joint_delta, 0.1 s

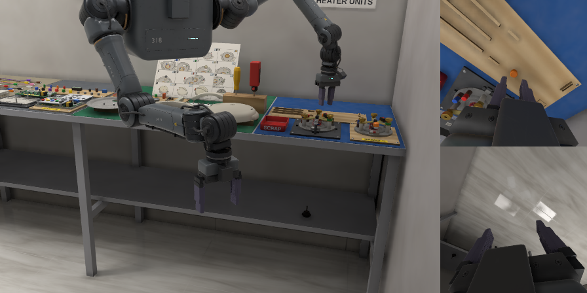R joints 30 -7 -11 69 0 -100 13, 587 -120 -2, 0 0 -100, 0 -100 0, 94. L joints 35 120 -89 102 -37 15 -116, 105 693 73, 0 0 -100, 26 96 0, 30. Torso joints 538. Base. Camera 1499 -656 531, -81 48 -34, 50 86 2

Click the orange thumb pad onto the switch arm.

L500494495496505497501500 B500500500
